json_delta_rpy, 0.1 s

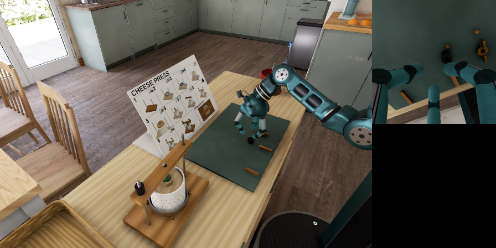R 355 -214 88, 1 1 -100, -100 -1 -1, 35, tips 0 -26 152, 22 13 152, -23 13 152. Base. Camera 542 436 626, 7 -79 -61, -100 -7 -3

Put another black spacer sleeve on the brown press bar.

{"arm": {"position": {"x": -4.8, "y": -5.1, "z": -4.4}, "rotation": {"roll": 0.0, "pitch": 0.2, "yaw": -0.7}}}
